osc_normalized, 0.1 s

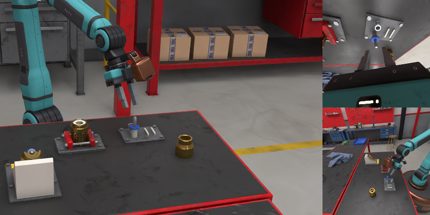R 578 90 123, 48 8 -87, -17 99 0, 34. Camera 1955 -809 865, -73 54 -42, 57 82 6

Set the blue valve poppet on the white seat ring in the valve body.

[0.031, 0.002, -0.062, 0.000, 0.000, 0.000, 0.38]
